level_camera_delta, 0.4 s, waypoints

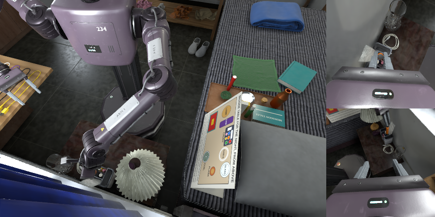R -602 618 437, 56 71 -43, -60 0 -80, 70. L -349 782 160, -47 88 -2, -3 1 100, 16. Base. Camera 973, -1 86 51, 100 1 0

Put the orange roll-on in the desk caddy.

R500500500 L502516503500500500493 B500500500
